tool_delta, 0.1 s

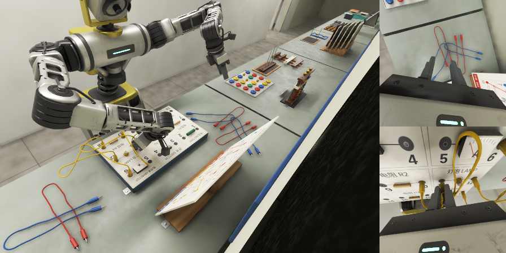R -144 602 539, -51 82 26, -46 -1 -89, 11. L 195 410 819, 45 88 15, 31 0 -95, 37. Base. Camera 1470, 7 67 74, 99 -11 0

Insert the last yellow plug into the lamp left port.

R505500507500500500489 L500500500 B500500500
